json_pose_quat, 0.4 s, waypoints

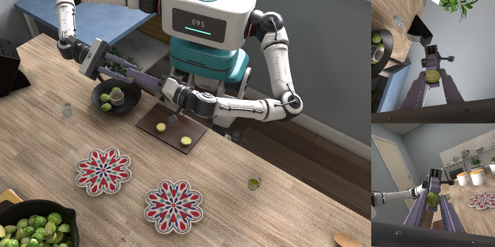R 446 -119 235, 11 99 0, 86 -10 -50, 33. L 448 -109 235, -12 -99 0, 49 -6 87, 35. Base. Camera 1140 329 978, -60 -22 -77, -37 93 3
{"right": {"position": [0.446, -0.119, 0.235], "rotation": [0.591, -0.632, -0.318, -0.387], "gripper": 0.033}, "left": {"position": [0.448, -0.109, 0.235], "rotation": [0.671, 0.693, 0.140, -0.224], "gripper": 0.035}, "base": [0.000, 0.000, 0.000]}

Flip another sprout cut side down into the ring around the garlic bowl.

{"right": {"gripper": 0.037}, "left": {"rotation": [0.672, 0.692, 0.140, -0.223]}}
